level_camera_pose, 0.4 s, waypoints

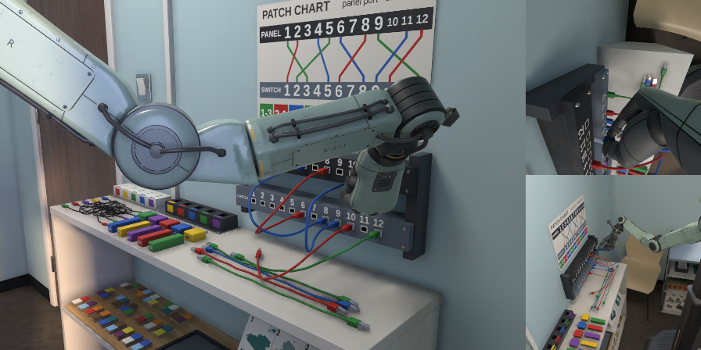R 178 186 836, -22 11 97, 4 99 -11, 0, tips 20 41 148, 22 68 150, 8 53 78, -14 51 69. Base. Camera 411, 0 20 98, 100 0 0
R544546459478511597504599489000t500500500i500500500m500500500r500500500 B500500500

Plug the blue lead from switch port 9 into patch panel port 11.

R546547460474509596495599489000t501505499i501495499r500501499
